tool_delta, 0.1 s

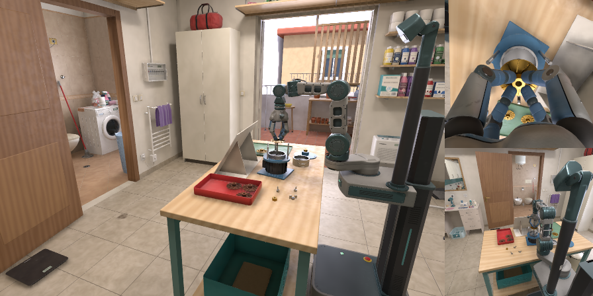R 316 362 1382, 0 100 0, -66 0 75, 19, tips 0 -20 156, 19 0 157, 0 18 156, -19 0 157. Base. Camera 585, 0 29 96, 100 1 0

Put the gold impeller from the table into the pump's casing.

R499502501500500500485t500506497i489501495m499490495r511501495 B500500500
